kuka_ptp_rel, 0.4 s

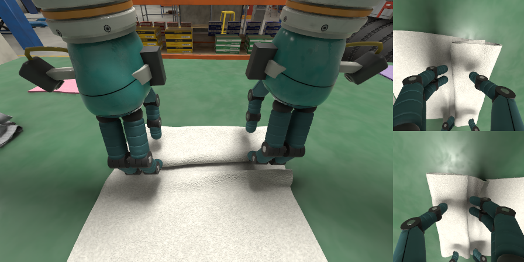R joints 116 46 -120 123 -96 45 97, 357 -95 868, 7 4 -100, -100 -2 -7, 40, tips 0 -29 145, 12 28 146, -12 28 146. L joints 95 47 -94 124 -103 67 99, 341 67 868, 7 -5 -100, 100 -1 7, 39, tips 0 29 145, 12 -28 147, -12 -28 147. Torso joints 479. Base. Head 0 43. Camera 191 0 1038, 73 0 -68, 0 -100 0

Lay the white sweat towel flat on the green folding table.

R: PTP_REL {A1 -0.67, A2 -1.26, A3 -1.22, A4 -0.45, A5 -2.04, A6 -1.21, A7 1.69}
R: GRIP(40.5)
L: PTP_REL {A1 -0.88, A2 -1.00, A3 -0.91, A4 -0.32, A5 -2.30, A6 0.06, A7 1.12}
L: GRIP(39.6)
